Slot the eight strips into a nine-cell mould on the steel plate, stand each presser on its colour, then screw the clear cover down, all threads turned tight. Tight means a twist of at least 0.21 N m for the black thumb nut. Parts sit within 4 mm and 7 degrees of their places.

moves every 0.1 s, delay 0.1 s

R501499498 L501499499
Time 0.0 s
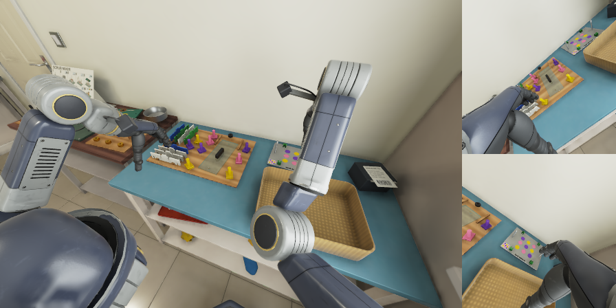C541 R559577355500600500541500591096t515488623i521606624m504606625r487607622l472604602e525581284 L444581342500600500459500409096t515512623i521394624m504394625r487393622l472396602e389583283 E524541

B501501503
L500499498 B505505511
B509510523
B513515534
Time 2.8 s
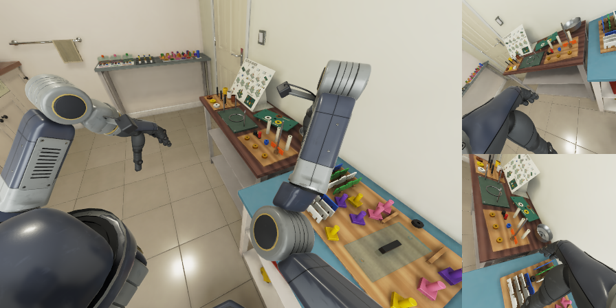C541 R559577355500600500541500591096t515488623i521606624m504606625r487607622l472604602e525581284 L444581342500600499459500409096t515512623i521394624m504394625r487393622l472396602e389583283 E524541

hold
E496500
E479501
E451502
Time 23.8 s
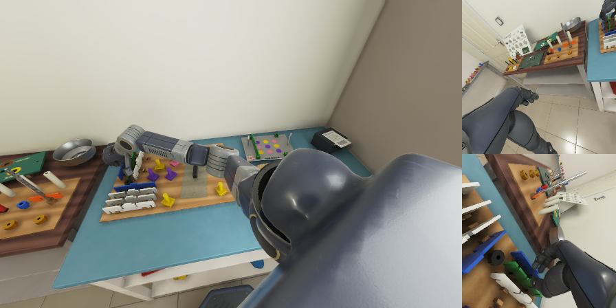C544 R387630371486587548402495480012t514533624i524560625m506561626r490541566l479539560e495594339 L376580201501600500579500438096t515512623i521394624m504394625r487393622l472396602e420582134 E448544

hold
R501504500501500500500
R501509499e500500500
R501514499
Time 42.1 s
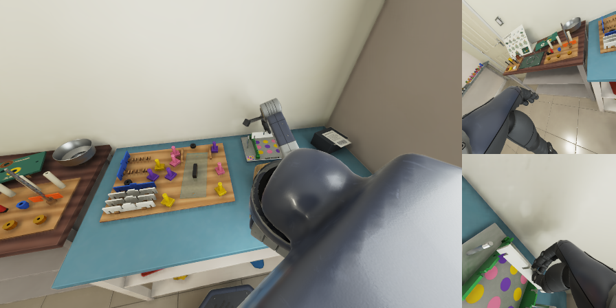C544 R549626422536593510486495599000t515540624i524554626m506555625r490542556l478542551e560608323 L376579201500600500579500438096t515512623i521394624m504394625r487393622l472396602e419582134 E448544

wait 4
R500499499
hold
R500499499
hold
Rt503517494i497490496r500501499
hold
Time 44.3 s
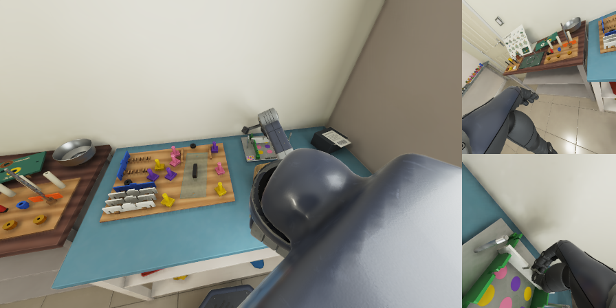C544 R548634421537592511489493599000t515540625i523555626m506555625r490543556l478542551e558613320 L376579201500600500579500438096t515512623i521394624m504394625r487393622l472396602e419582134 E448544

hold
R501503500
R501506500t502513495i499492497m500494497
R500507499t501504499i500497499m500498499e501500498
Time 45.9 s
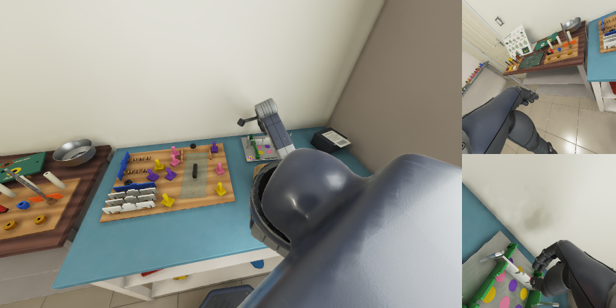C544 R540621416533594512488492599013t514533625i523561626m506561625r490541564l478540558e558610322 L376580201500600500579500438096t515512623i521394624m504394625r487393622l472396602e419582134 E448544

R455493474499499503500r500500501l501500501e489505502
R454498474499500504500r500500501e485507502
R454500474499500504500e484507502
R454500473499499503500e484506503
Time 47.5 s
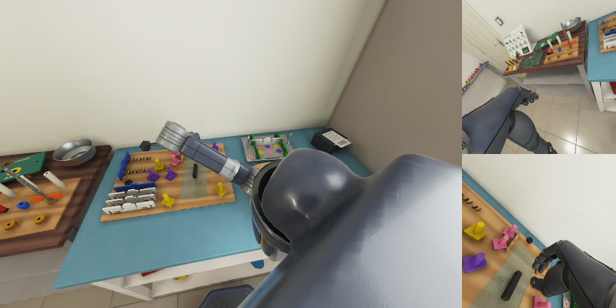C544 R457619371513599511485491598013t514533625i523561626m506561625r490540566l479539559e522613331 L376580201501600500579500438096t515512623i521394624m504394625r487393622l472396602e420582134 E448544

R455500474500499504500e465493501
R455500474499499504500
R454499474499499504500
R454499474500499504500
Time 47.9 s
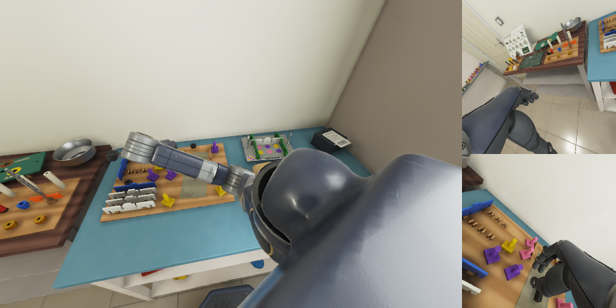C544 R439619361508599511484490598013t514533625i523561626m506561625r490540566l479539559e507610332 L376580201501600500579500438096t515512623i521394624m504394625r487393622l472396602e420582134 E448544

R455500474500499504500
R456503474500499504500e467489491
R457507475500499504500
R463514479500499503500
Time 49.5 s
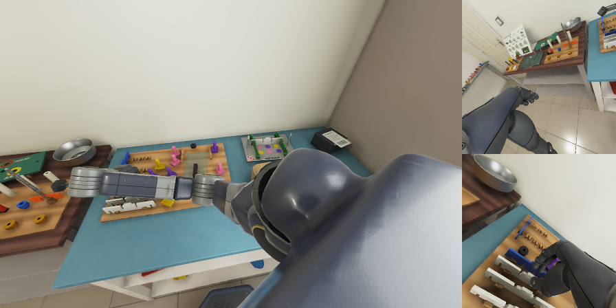C544 R404633342499600506483494598013t514533625i523561626m506561625r490540566l479539559e484607322 L376580201501600500579500438096t515512623i521394624m504394625r487393622l472396602e420582134 E448544

R501509501t501507500i501494500m500495500
R501508500t500507499i500493499m500495500
R502505500t500506499i500493499m500495500
Rt500502500i499498500m500495500
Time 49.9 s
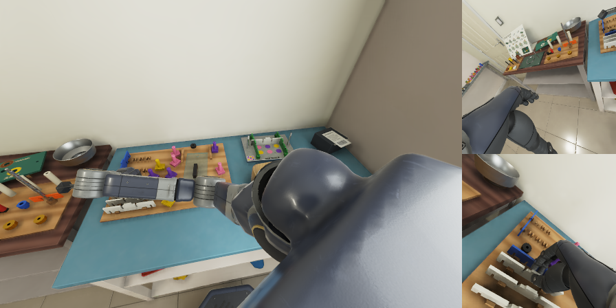C544 R404637342499600505483495598002t515538625i524555626m507556626r490540566l479539559e485609321 L376580201501600500579500438096t515512623i521394624m504394625r487393622l472396602e420582134 E448544

Rt501508498i499497499m500498499r500500499
Rt501515495i498494497m499496497r500500497l500500498
R501500500t502521492i498491496m499493495
R501494500t502519492r500500497l501500497
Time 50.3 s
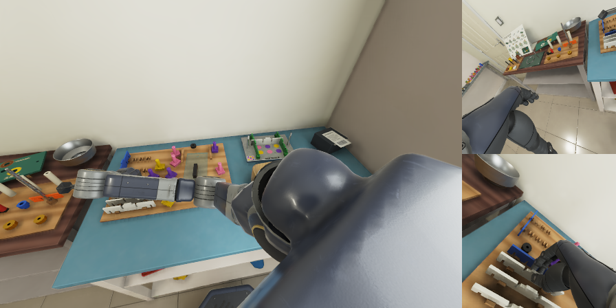C544 R404637342499600505483495598000t515540625i524555626m506555625r490540564l479540558e485609321 L376580201501600500579500438096t515512623i521394624m504394625r487393622l472396602e420582134 E448544

R501486500t502518493r500500497e497492505
R501475500l501501498
R504468502r500500497l500500498
R514465506
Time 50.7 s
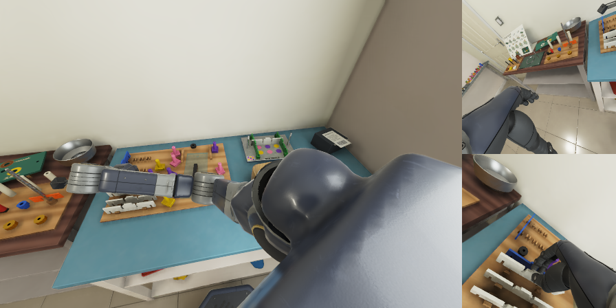C544 R404631342499600505483495598000t515540624i524555626m506555625r490540561l479540556e484606322 L376580201501600500579500438096t515512623i521394624m504394625r487393622l472396602e420582134 E448544

R526468512r500501497l500500498
R537478517
R544489521r500501498l500501498e531509514
R547496522501501500500e536512512
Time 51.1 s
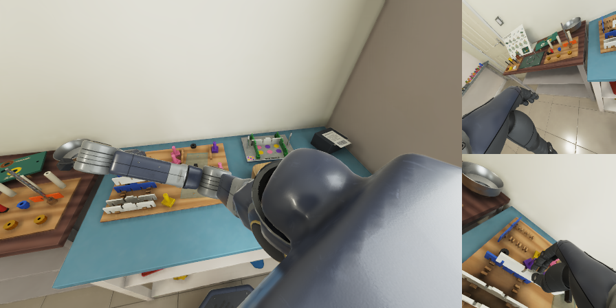C544 R417618348498600505483495598000t515540624i524555626m506555625r490541558l479540553e488605327 L376580201501600500579500438096t515512623i521394624m504394625r487393622l472396602e420582134 E448544

R548499522r500501498l500501498e537513507
R547500522e537513503
R547500522e537513501
R547500522501501500500e537512498
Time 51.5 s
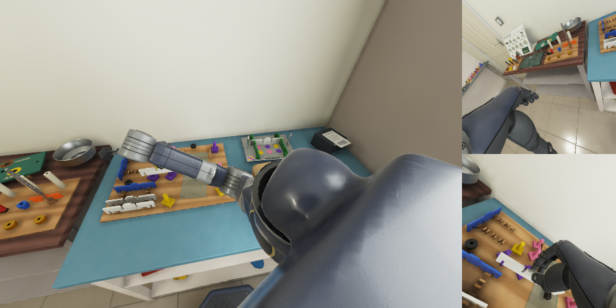C544 R434617356498600506484494598000t515540624i524555626m506555625r490542556l478541551e505611330 L376580201501600500579500438096t515512623i521394624m504394625r487393622l472396602e420582134 E448544

R547499522e536511495
R547499522e534510493
R547500522501501500500e533510491
R547500522
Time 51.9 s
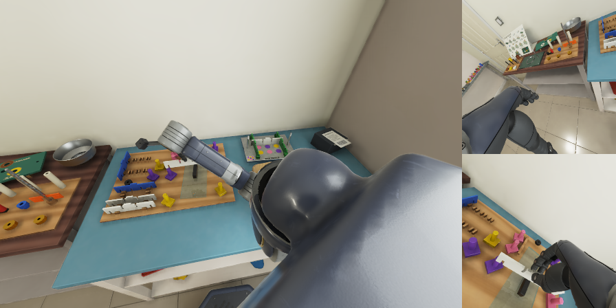C544 R455617366498600506484493599000t515540624i524555626m506555625r490542556l478541551e521616328 L376580201501600500579500438096t515512623i521394624m504394625r487393622l472396602e420582134 E448544

R547500522
R547499522501501500500
R502501502500500500500 L502499503
hold
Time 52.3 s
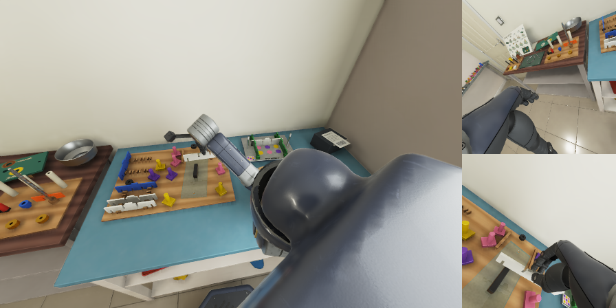C544 R472616376498600509485491598000t515540624i524555626m506555625r490542556l478541551e533620325 L376581202501600501579500438096t515512623i521394624m504394625r487393622l472396602e420583136 E448544

R494501499499500500500
R494501499 L502498503
hold
hold
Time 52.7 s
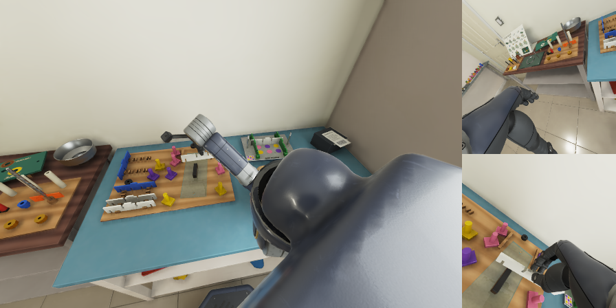C544 R471617374498600508485492599000t515540624i524555626m506555625r490542556l478541551e531619325 L376580202500600500579500438096t515512623i521394624m504394625r487393622l472396602e419582135 E448544

R499497498
R497494498
R496492498
R498494499
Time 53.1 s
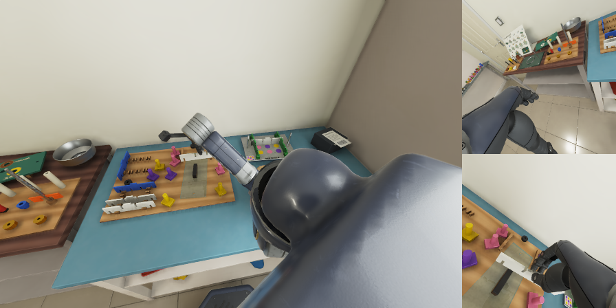C544 R469615373498600508485492599000t515540624i524555626m506555625r490542556l478541551e530618326 L376579201501600500579500438096t515512623i521394624m504394625r487393622l472396602e419582134 E448544

hold
hold
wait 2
R501497500 L501497500
R501490500e499490501 L501490500e499490500
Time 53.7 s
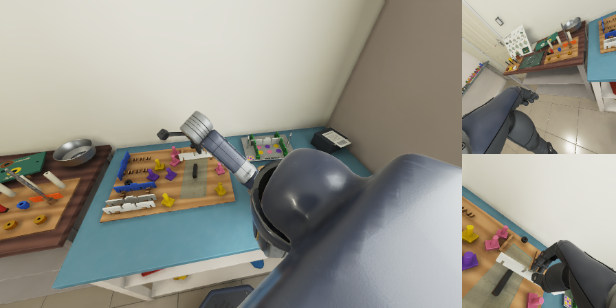C544 R469614373498600508485492599000t515540624i524555626m506555625r490542556l478541551e529618327 L376580201500600500579500438096t515512623i521394624m504394625r487393622l472396602e419582134 E448544

R501481499e500482500 L501482499e500482500
R501476499e499477501 L501476499e499478500
R501475500e499477502 L501475499e498477501
R501477500e499478501 L501477500e498477500
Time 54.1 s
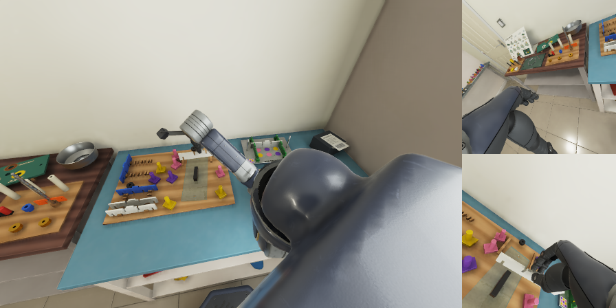C544 R469613373498600508485492599000t515540624i524555626m506555625r490542556l478541551e529617327 L376578201500600500579500438096t515512623i521394624m504394625r487393622l472396602e419581134 E448544

R501482500e501481498 L501482500e501482500
R501490500e502487496 L501490500e502489500
hold
hold
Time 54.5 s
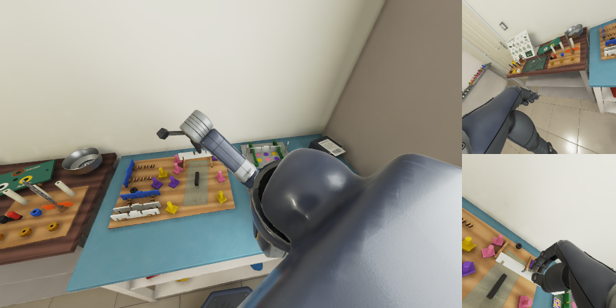C544 R469614373498600508485492599000t515540624i524555626m506555625r490542556l478541551e529617327 L376579201501600500579500438096t515512623i521394624m504394625r487393622l472396602e419582134 E448544

hold
hold
R502499500
R507499502
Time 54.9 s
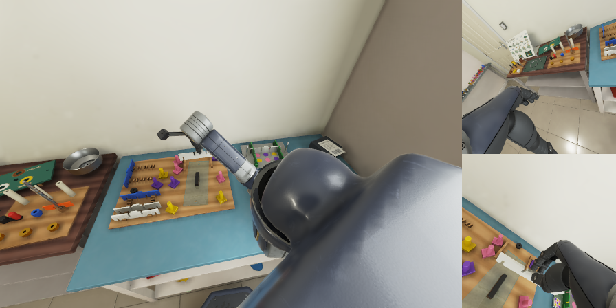C544 R469614373498600508485492599000t515540624i524555626m506555625r490542556l478541551e530617327 L376580201501600500579500438096t515512623i521394624m504394625r487393622l472396602e420582134 E448544

R514500505
R524500510
R532499514
R541499518501501500500
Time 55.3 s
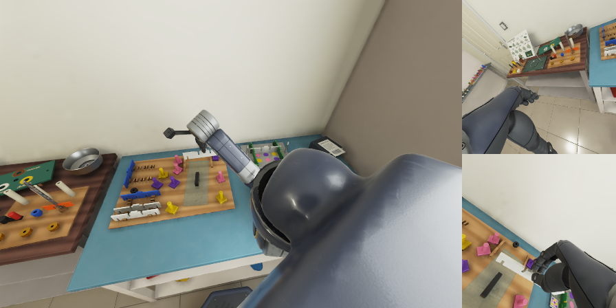C544 R475614376498600508485492599000t515540624i524555626m506555625r490542556l478541551e533619325 L376580201501600500579500438096t515512623i521394624m504394625r487393622l472396602e420582134 E448544

R547499522e523504488
R550500523e523502489
R550500522e521501490
R549500522501501500500e519500491
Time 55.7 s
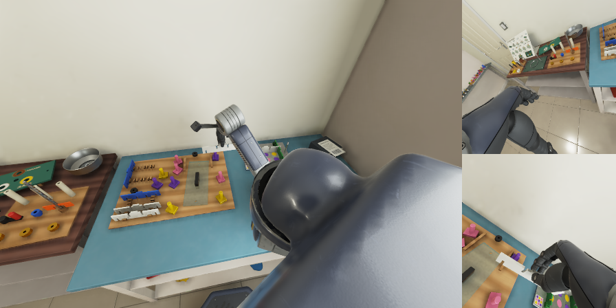C544 R494614385498600509486491599000t515540624i524555626m506555625r490542556l478541551e542620320 L376580201501600500579500438096t515512623i521394624m504394625r487393622l472396602e419582134 E448544

R550499523
R550499522501501500500
R549499522
R549500522
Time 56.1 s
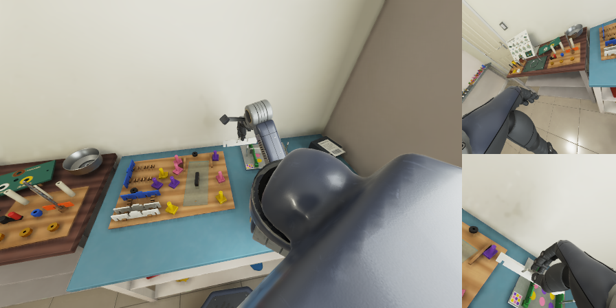C544 R516614395498600509487491599000t515540624i524555626m506555625r490542556l478541551e549619317 L376580201501600500579500438096t515512623i521394624m504394625r487393622l472396602e419582134 E448544

R549502522501501500500e516493499
R548509521e515494497
R545517520
R537529516502500500500 L501500499
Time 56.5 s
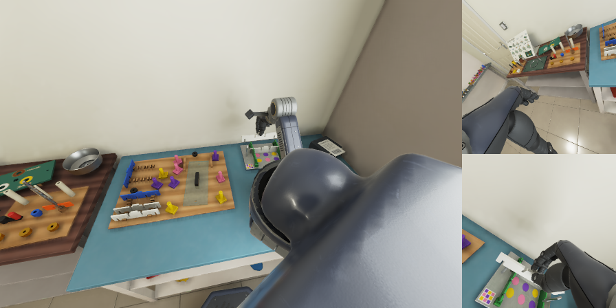C544 R534615404498599510488490599000t515540624i524555626m506555625r490542556l478541551e556616316 L376579201501600500579500438096t515512623i521394624m504394625r487393622l472396602e419582134 E448544

R527539512502501500500
R516541507
R508536503
R503527500
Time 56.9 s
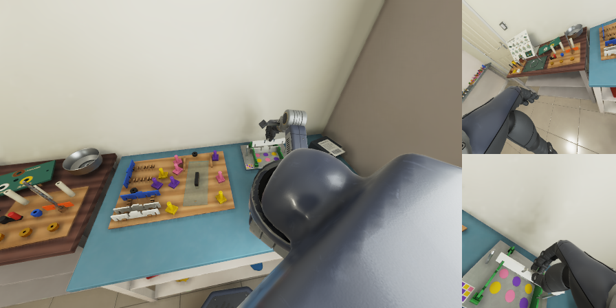C544 R549631411498599511488489599000t515540624i524555626m506555625r490542556l478541551e555620312 L376580201500600500579500438096t515512623i521394624m504394625r487393622l472396602e419582134 E448544

R501518499
R500508499t503517493i497490496r499501500l500501500
hold
R500499499
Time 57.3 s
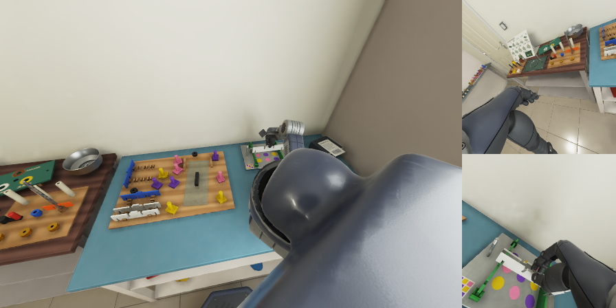C544 R550640411498599511489489599000t515540624i524555626m506555625r490542556l478542551e553622309 L376580201500600500579500438096t515512623i521394624m504394625r487393622l472396602e419582134 E448544

hold
hold
R500501499498500501500
R500503499495500502500
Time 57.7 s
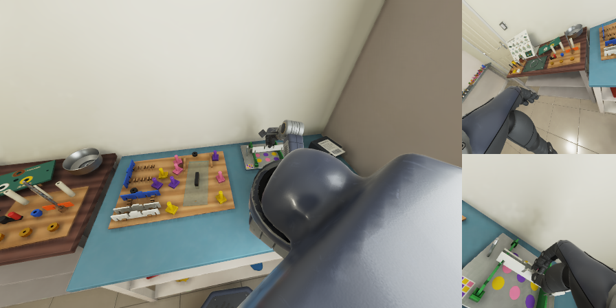C544 R550641411498599511489489599000t515540624i523555626m506555625r490543556l478542551e553622309 L376580201500600500579500438096t515512623i521394624m504394625r487393622l472396602e419582134 E448544

R501504499
R501505499499501501500
R501507499
R501508499500500500500e502501497
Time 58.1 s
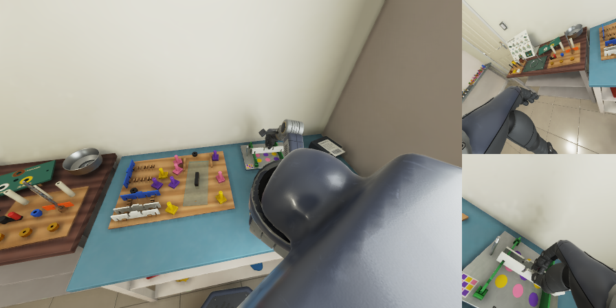C544 R550643411496600507489493599000t515540624i523555626m506555625r490543556l478542551e553621310 L376580201500600500579500438096t515512623i521394624m504394625r487393622l472396602e419582134 E448544

R500509499
R501508499
R500507499
R500505499
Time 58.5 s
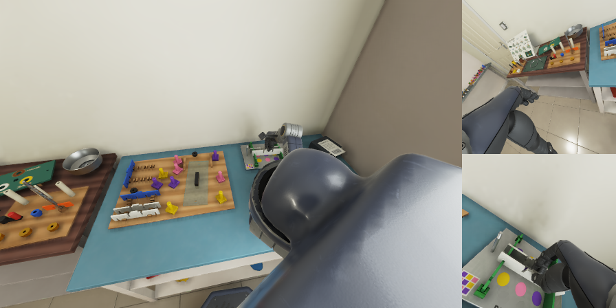C544 R550647411496600507489493599000t515540624i523555626m506555625r490543556l478542551e553622309 L376579201500600500579500438096t515512623i521394624m504394625r487393622l472396602e419582134 E448544

R500503499
hold
hold
hold
R501503500
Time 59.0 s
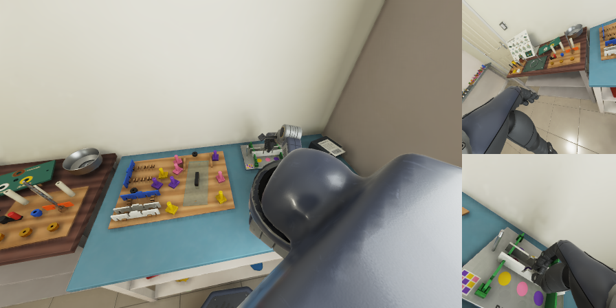C544 R550648411496600507489493599000t515540624i523555626m506555625r490543556l478542551e553623309 L376580201500600500579500438096t515512623i521394624m504394625r487393622l472396602e419582134 E448544

R501506500t501513495i499492497m499494497
R501507499t500504499i500497499m500498499
R501505499t500499500i500501500m500501500
R501502499t500498500i499503500m500502500
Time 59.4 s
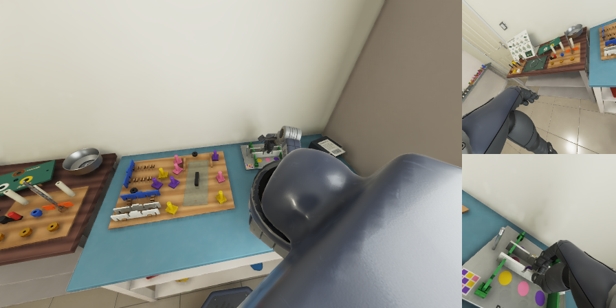C544 R550650411496600507489493599000t515540624i524555626m506555625r490543556l478542551e552623308 L376580201500600500579500438096t515512623i521394624m504394625r487393622l472396602e419582134 E448544

Rt500497500i500504500m500503500
Rt500497500i500504500m500504500
R500498499t500496500r500499502l501498503
R500492499r500498506l501497504
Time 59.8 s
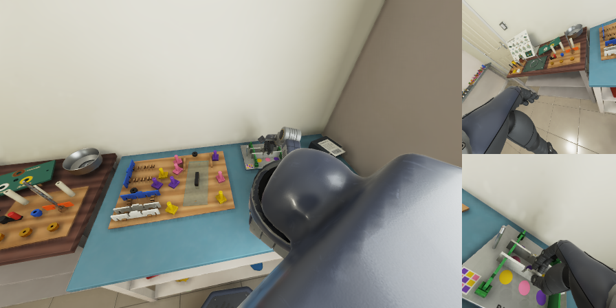C544 R550651411496600507489493599008t515536625i524559626m506559625r490543556l478542551e552623308 L376580201500600500579500438096t515512623i521394624m504394625r487393622l472396602e419582134 E448544

R499485499r500499504l500499503
R492475499l500500502
R482470498r500500502l500500502
R468474497
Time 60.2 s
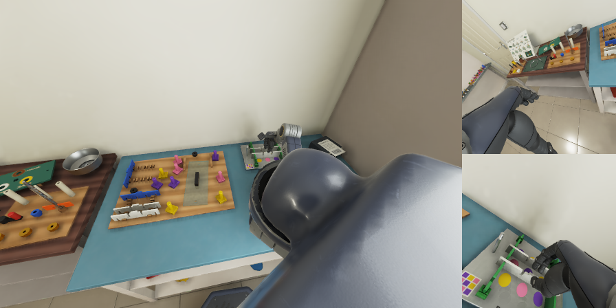C544 R548645411496600507489493599012t515533625i524560626m506561625r490541561l478540555e553622309 L376579201500600500579500438096t515512623i521394624m504394625r487393622l472396602e419582134 E448544

R456482496500499500500r500500502
R450491495r500500502l501500502e490502504
R449496495r500500502e489502504
R449498495501499500500r500500502e487502505
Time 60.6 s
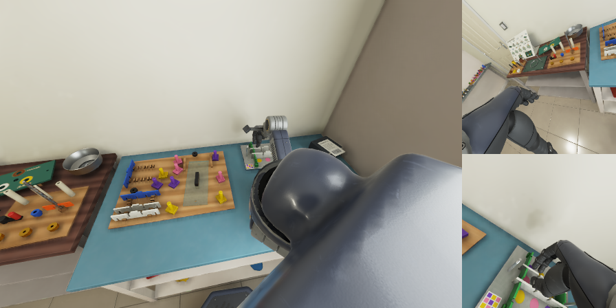C544 R530637410497600507488493599012t515533625i524560626m506561625r490541563l478540557e549622312 L376580201500600500579500438096t515512623i521394624m504394625r487393622l472396602e419582134 E448544

R449499495r500500502l500500501
R449500495
R449500494r500499501
R449500494l501499501
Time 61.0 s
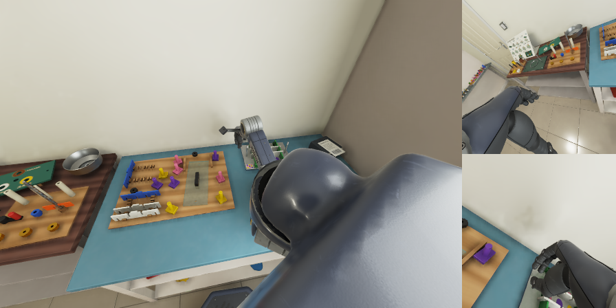C544 R510636408497600508488492599012t515533625i524560626m506561625r490541565l478540559e543623315 L376580201500600500579500438096t515512623i521394624m504394625r487393622l472396602e419582134 E448544

R450499493500499500500
R451499490
R451499486501499500500e484496510
R452500483
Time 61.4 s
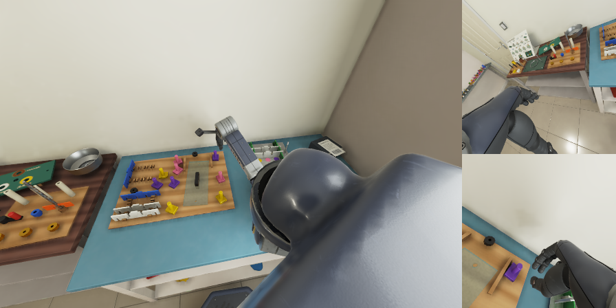C544 R485636404497600508487492599012t515533625i524560626m506561625r490540566l479539560e535622320 L376580201500600500579500438096t515512623i521394624m504394625r487393622l472396602e419582134 E448544

R453500480
R455500477
R457499474500499500500
R458499470501499500500e481497504
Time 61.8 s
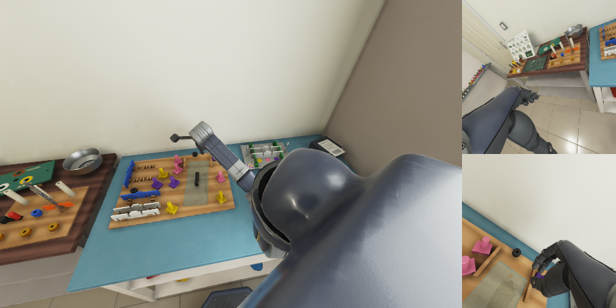C544 R464637396497600508486491599012t515533625i524560626m506561625r490540566l479539560e527621323 L376580201500600500579500438096t515512623i521394624m504394625r487393622l472396602e420582134 E448544

R460499468
R463499466
R465500463500499500500
R466500461
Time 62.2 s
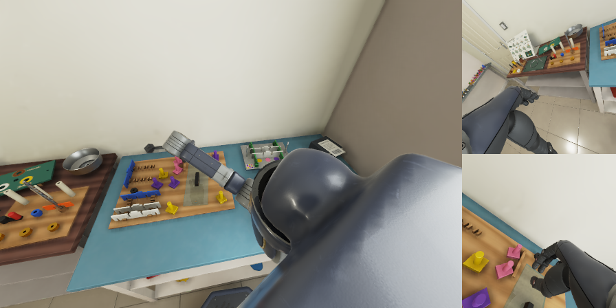C544 R445636382497600510486490598012t515533625i524560626m506561625r490540566l479539560e518620324 L376580201500600500579500438096t515512623i521394624m504394625r487393622l472396602e420582134 E448544

R468500460e478496500
R469499460500499499500
R469499460
R468500459
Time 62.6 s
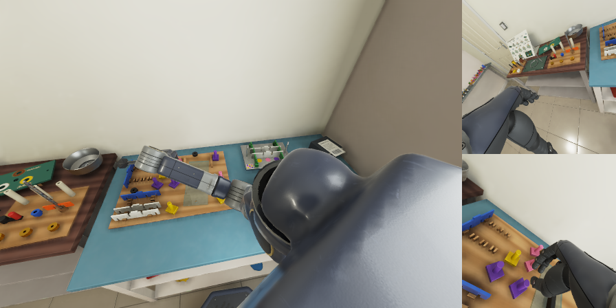C544 R432636367498599510485490598012t515533625i524560626m506561625r490540566l479539560e508619323 L376580201501600500579500438096t515512623i521394624m504394625r487393622l472396602e420582134 E448544

R468500460
R469502460500499500500e471492494
R470504461e472491492
R473510465e475494489
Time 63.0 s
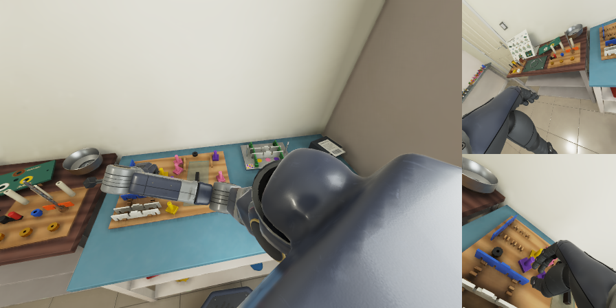C544 R416637347498599510483490598012t515533625i524560626m506561625r490540566l479539560e495616320 L376580201501600500579500438096t515512623i521394624m504394625r487393622l472396602e420582134 E448544

R478515472e481497488
R487517483
R495515492
R500509498
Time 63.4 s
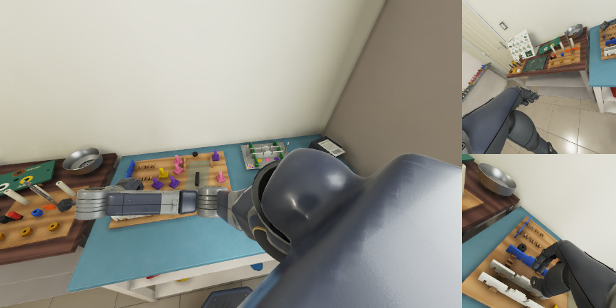C544 R406642335499599510483490598012t515533625i524560626m506561625r490540566l479539560e487615316 L376580201501600500579500438096t515512623i521394624m504394625r487393622l472396602e420582134 E448544

R501502500
R501499501501500500500
hold
hold
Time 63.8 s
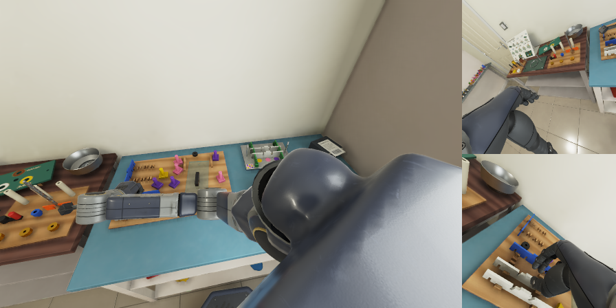C544 R405645334499599511483489598012t515533625i524560626m506561625r490540566l479539560e487615315 L376580201500600500579500438096t515512623i521394624m504394625r487393622l472396602e420582134 E448544

hold
hold
hold
R502500501
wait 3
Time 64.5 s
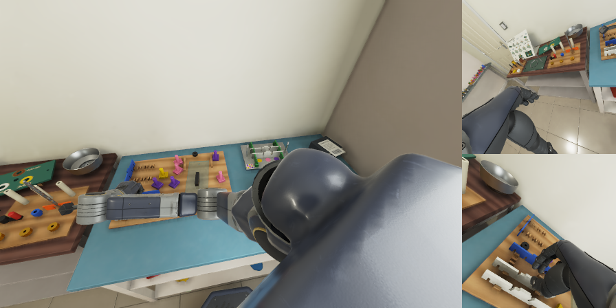C544 R406645334499599511483489598012t515533625i524560626m506561625r490540566l479539560e487615315 L376580201501600500579500438096t515512623i521394624m504394625r487393622l472396602e420582134 E448544

R502504500
R502509500499499501500
R502511500
R501510500t500505500i500495500m500496500
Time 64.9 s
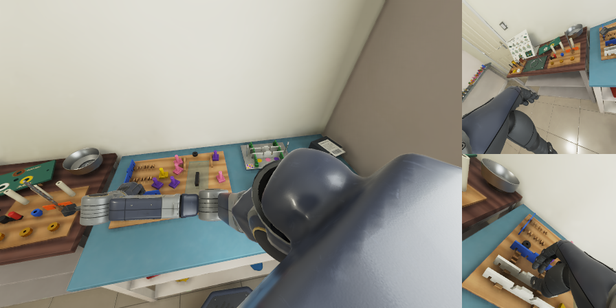C544 R406648334498599510482490598012t515533625i524560626m506561625r490540566l479539560e488616314 L376580201501600500579500438096t515512623i521394624m504394625r487393622l472396602e420582134 E448544

R501509500t500506500i500494500m500495500
R501507500t500506500i500493500m500495500
R501504500t500506500i500494499m500495500
Rt500500499i500498499m500495500
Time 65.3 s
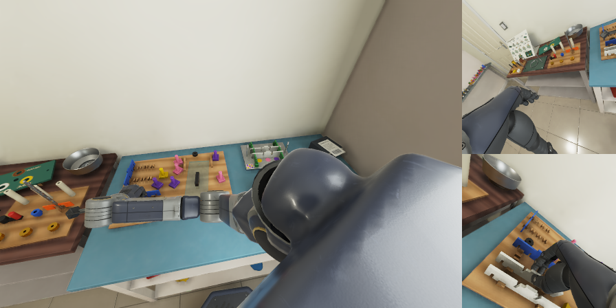C544 R406651334498599510482490598003t515538625i524555626m506556625r490540566l479539560e489617314 L376580201501600500579500438096t515512623i521394624m504394625r487393622l472396602e420582134 E448544

Rt501506498i499496498m500499499
Rt502514495i498493497m500497497r500500498l500501498
R501499500t502520493i498491497m499494496r500500497l501500497
R501493500t502520493i498490497r500500497l501500497
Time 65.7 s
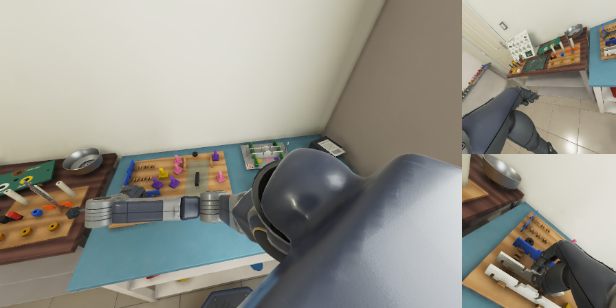C544 R406652334498599510482490598001t515539625i524554626m507555625r490540565l479539558e489617313 L376580201501600500579500438096t515512623i521394624m504394625r487393622l472396602e420582134 E448544

R501485500t502518493m499493496r500500497l501500497
R501474500i497489496r500500497
R503464502m500492496r500500497l500500498
R509459508r500500497l500500498e496488513
